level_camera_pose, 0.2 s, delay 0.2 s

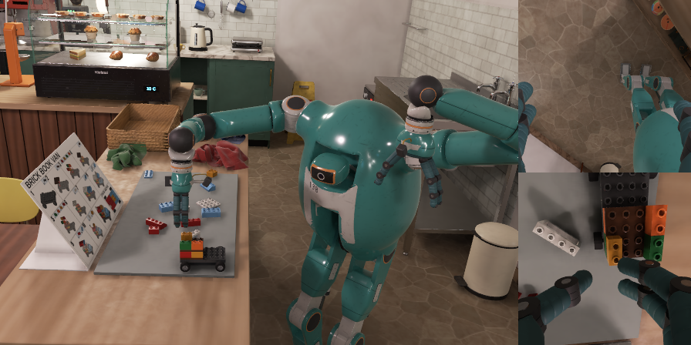R -189 676 1224, 1 100 -10, 8 -10 -99, 23, tips 0 -20 146, 12 20 147, -12 20 147. L 372 467 1037, 0 100 0, -72 0 69, 126, tips 0 75 145, 12 -74 147, -12 -74 147. Base. Camera 807, 2 39 92, 100 -5 0
R453669556501600490508490401023t500500500i500500500m500500500 L593617509500600500428500569126t500500500i500500500m500500500 B500500500

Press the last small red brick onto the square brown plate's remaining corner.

R435676575500600497509497400025t500499500
